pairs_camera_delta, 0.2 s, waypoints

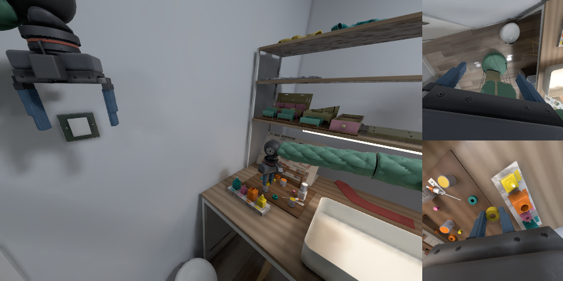R 312 234 784, 0 93 36, -95 12 -30, 28. L -269 -39 290, 0 94 35, 96 -9 26, 110. Base. Camera 629, 0 -94 -35

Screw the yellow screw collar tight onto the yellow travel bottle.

R: position x=-21 y=+12 z=-46 rotation rx=-0.5 ry=-13.6 rz=-5.1 grip=-10 | L: position x=+0 y=+0 z=+0 rotation rx=+0.1 ry=+0.0 rz=-0.1 | base forward=+0 left=+0 turn_left=+0.0
